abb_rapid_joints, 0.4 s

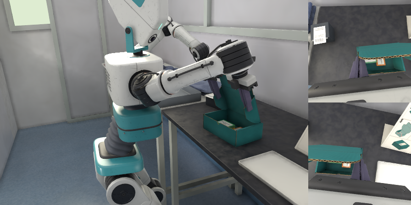R joints 122 43 -114 111 -86 69 59, 506 -168 167, 36 7 -93, 13 -99 -2, 2. L joints 129 12 -116 107 -81 69 101, 470 38 166, 39 7 -92, 23 -97 2, 2. Torso joints 300. Base. Camera -151 -1085 575, 24 92 -32, 96 -27 -5
T_ROB_R: MoveAbsJ [122.2,42.7,-113.9,111.0,-86.1,68.6,58.8], vmax, fine, tool0;
T_ROB_R: g_MoveTo 1.8;
T_ROB_L: MoveAbsJ [128.7,12.4,-116.2,106.6,-81.0,68.6,101.3], vmax, fine, tool0;
T_ROB_L: g_MoveTo 1.8;
Set_torso [300.5];
Set_base [0.0,0.0,0.0];

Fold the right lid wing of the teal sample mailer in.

T_ROB_R: MoveAbsJ [122.6,47.5,-116.4,121.8,-99.1,63.9,69.0], vmax, fine, tool0;
T_ROB_R: g_MoveTo 0.5;
T_ROB_L: MoveAbsJ [130.5,10.0,-118.0,113.3,-87.8,66.5,111.9], vmax, fine, tool0;
T_ROB_L: g_MoveTo 0.0;
